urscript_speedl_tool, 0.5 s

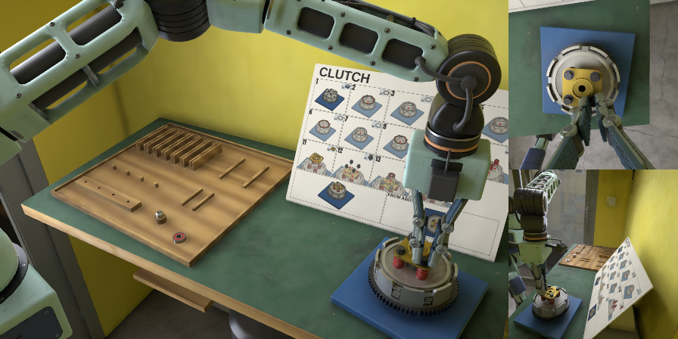R 229 480 497, -1 100 0, 92 1 -38, 9. Base. Camera 610, -3 54 84, 100 6 0

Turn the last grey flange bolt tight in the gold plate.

speedl(in_tool([0.002, -0.001, 0.000, 0.00, 0.00, 1.18]), a=5)
rq_move(244)
set_base([0.000, 0.000, 0.000])
